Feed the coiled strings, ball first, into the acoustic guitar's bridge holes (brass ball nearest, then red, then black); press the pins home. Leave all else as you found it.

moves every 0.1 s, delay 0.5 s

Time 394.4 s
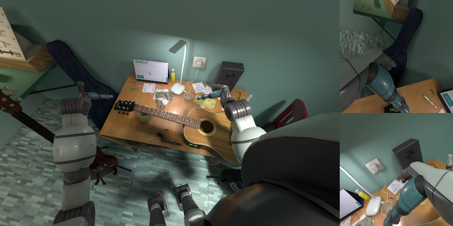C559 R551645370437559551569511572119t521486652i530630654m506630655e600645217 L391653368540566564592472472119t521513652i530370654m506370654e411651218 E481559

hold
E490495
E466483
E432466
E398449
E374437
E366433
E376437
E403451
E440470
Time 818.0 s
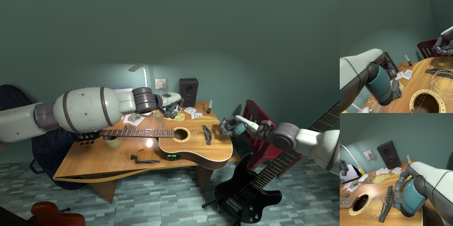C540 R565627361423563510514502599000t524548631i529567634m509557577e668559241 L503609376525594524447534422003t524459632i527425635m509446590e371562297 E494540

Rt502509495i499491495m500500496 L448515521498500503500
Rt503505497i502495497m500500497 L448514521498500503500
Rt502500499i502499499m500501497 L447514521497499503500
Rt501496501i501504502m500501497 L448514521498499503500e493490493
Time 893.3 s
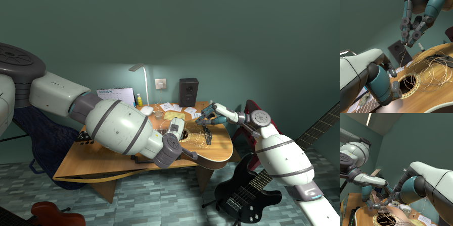C540 R532607358419559500446425537000t520551654i525564655m509556579e622634249 L507629359508587549486550414004t524459634i527424635m509446593e403531317 E494540

R499497500514491488500
R499497499514491488500
R498498499514490488500
R498498499513490489500
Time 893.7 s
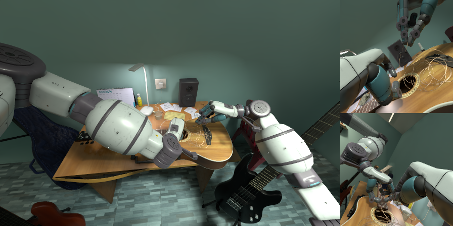C540 R532607358429570503431429514000t520551654i525564655m509556579e624629257 L507629358508587549486550414004t524459634i527424635m509446593e403532317 E494540

R498497499513490489500
R498498499514491488500
R498498499514491488500
R498498499514490488500
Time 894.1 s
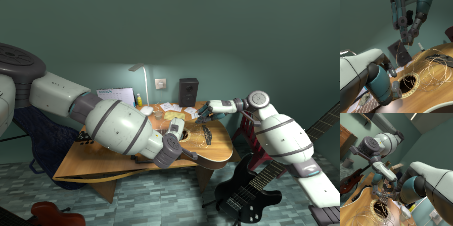C540 R532607358439579509421440494000t520551654i525564655m509556579e625623265 L507629358508587549486550414004t524459634i527424635m509446593e403531317 E494540

R498498498513490488500
R498499498513490488500
R498499499514491488500
R499499499514491488500
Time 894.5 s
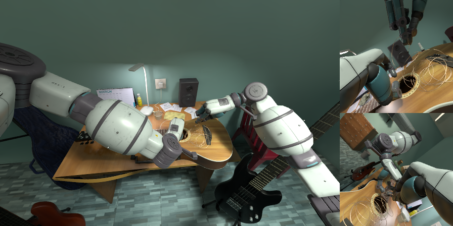C540 R532606358452586519414459470000t520551654i525564655m509556579e626618271 L507629358508587549486550414004t524459634i527424635m509446593e403531317 E494540

R502503499512492490500
R506510500508493493500
R514514502505496496500
R522514505
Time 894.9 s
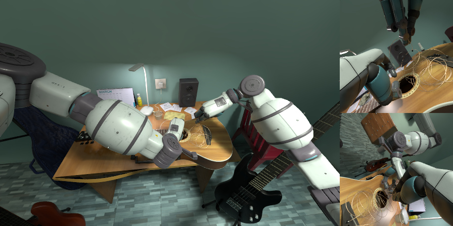C540 R531606358463588530414480452000t519551654i525564655m509556579e627613276 L507629358508587549486550414004t524459634i527424635m509446593e403531317 E494540

R528509506 L508500502
R530505506 L520500504
R529503506 L529500506e525506509
R527505506 L532500507e528505509
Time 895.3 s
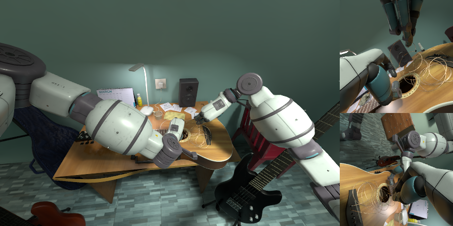C540 R533608358470587540419498442000t519551654i525564655m509556579e629610278 L507629358508587549486550414004t524459634i527424635m509446593e404532317 E494540

R518506504 L532500507e524512508
L531500506e513530505
R501501500 L522500505e504532502
L510498504
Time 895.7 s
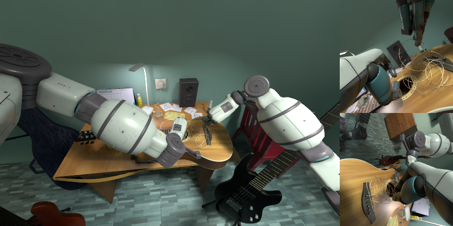C540 R544611360470586541419500442000t519551654i525564655m509556579e634609274 L512629359508587549486549414004t524459634i527424635m509446593e406533318 E494540

R500499500500500499500
hold
R500500500
hold
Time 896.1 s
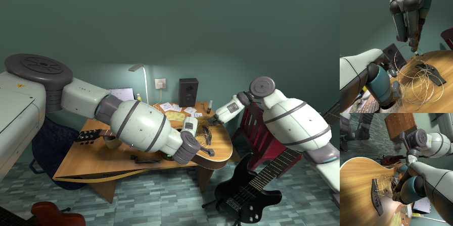C540 R550614362470586540419499442000t519551654i525564655m509556579e636608271 L524629362507587549486549414004t524459634i527424635m509446593e415539321 E494540

hold
hold
hold
hold
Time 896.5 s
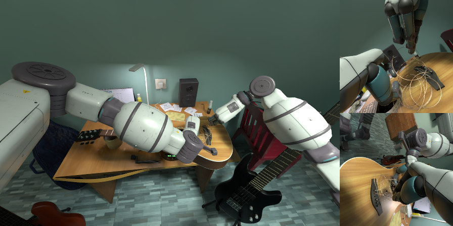C540 R550613362471587540419500442000t519551654i525564655m509556579e636607271 L526629363508587549486550414004t524459634i527424635m509446593e415543321 E494540

hold
hold
hold
hold
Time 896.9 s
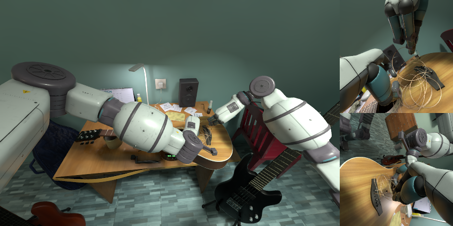C540 R550613362471587540419500442000t519551654i525564655m509556579e636607271 L526629363508587549486550414004t524459634i527424635m509446593e415543321 E494540

hold
hold
R491501498 L492497496
R483502495 L484494491
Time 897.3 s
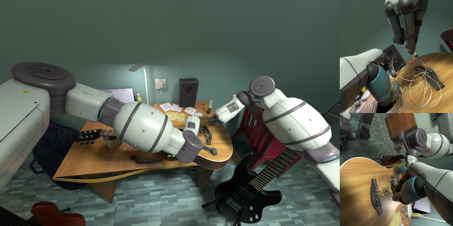C540 R550613362471587540419500442000t519551654i525564655m509556579e636607271 L526629363508587549486550414004t524459634i527424635m509446593e415543321 E494540

R478502493 L479493489e480494494
R479502493 L480494489e484491495
R483506493 L483495490
R489511493 L487496492
